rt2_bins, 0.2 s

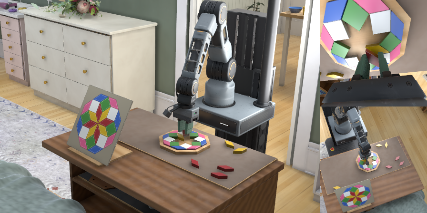R 412 101 58, 1 -1 -100, 2 -100 1, 24. Camera 1816 1235 861, -69 -63 -36, -68 74 1

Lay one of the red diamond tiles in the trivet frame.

0 126 133 126 129 128 124 206
